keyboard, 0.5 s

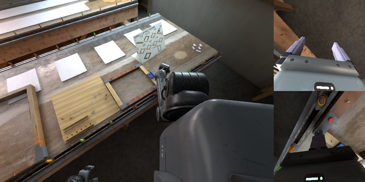R 209 808 541, 0 100 0, -99 0 13, 3. L -316 870 -157, 0 100 0, -12 0 -99, 94. Base. Head -83 60. Camera 1654, 0 87 50, 100 0 0

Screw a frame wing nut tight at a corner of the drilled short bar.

R> e64 x3
